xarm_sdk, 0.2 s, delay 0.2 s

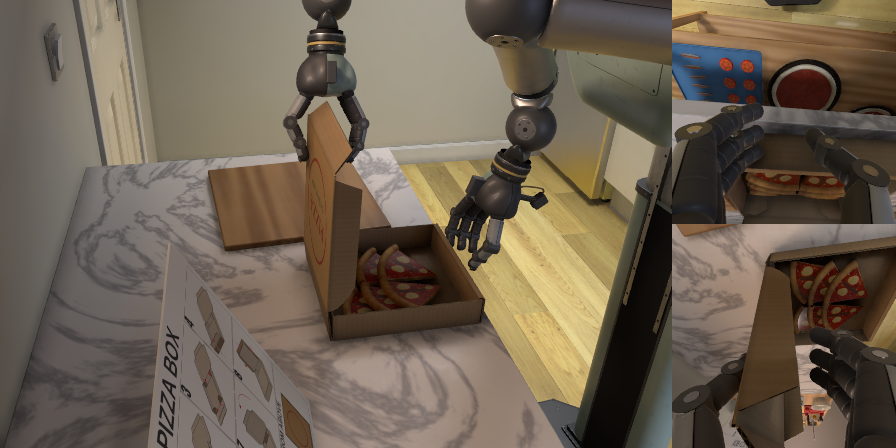R 556 -96 218, 11 40 -91, -99 15 -6, 50, tips 0 -35 145, 23 33 146, 0 33 146, -23 33 147. L 321 -30 34, 32 -3 -95, 10 99 0, 40, tips 0 30 145, 23 -28 147, 0 -28 146, -23 -28 147. Base. Camera 828 839 667, -25 -82 -51, -96 29 1
right.set_servo_cartesian([556.3, -95.9, 217.6, -176.4, 24.2, -97.1])
right.set_gripper_position(337)
right.move_thumb(0.0, -34.9, 144.9)
right.move_index(23.0, 32.8, 146.4)
right.move_middle(0.0, 32.8, 146.4)
right.move_ring(-23.0, 33.1, 146.8)
left.set_servo_cartesian([320.9, -30.4, 33.8, 179.9, 18.8, 174.1])
left.set_gripper_position(269)
left.move_thumb(0.0, 30.0, 145.4)
left.move_index(23.0, -28.3, 146.9)
left.move_middle(0.0, -27.6, 146.5)
left.move_ring(-23.0, -27.6, 146.6)
base.move(0.0, 0.0, 0.0)

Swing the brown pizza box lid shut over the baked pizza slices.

right.set_servo_cartesian([544.4, -93.8, 217.6, -176.4, 22.9, -97.1])
right.set_gripper_position(417)
right.move_thumb(0.0, -41.9, 144.9)
right.move_index(23.0, 39.8, 146.4)
right.move_middle(0.0, 39.8, 146.4)
right.move_ring(-23.0, 40.1, 146.8)
left.set_servo_cartesian([320.4, -30.4, 33.9, 179.9, 18.8, 174.1])
left.set_gripper_position(271)
left.move_thumb(0.0, 29.5, 145.3)
left.move_index(23.0, -28.0, 146.9)
left.move_middle(0.0, -28.2, 146.6)
left.move_ring(-23.0, -28.1, 147.0)
base.move(-0.1, -0.2, 0.0)
